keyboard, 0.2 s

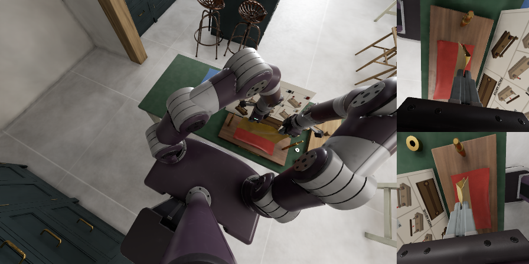R 448 659 256, 2 100 6, -44 7 -89, 2. L 293 658 331, 3 100 7, 44 -7 89, 2. Base. Camera 855, 0 93 36, 100 0 0

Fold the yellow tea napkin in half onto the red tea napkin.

R> d17 f3 w28 i3 l1 x2 L> d17 f3 w28 i2 l1 x2
